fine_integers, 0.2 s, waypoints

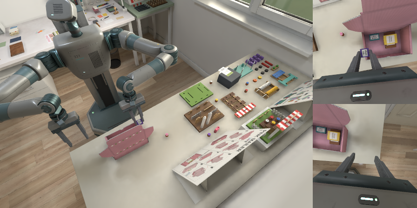R 604 -230 146, 27 0 -96, 1 -100 0, 78. L 644 105 119, 25 1 -97, 0 -100 -1, 33. Base. Camera 1155 -1 941, -55 25 -80, 48 88 -6
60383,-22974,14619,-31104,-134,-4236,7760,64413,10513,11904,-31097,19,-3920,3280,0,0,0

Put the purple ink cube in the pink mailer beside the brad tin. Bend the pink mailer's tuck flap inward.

60135,-23631,14666,-31186,-132,-4145,7760,66443,5933,8188,-31126,36,-4044,2181,13,13,-3
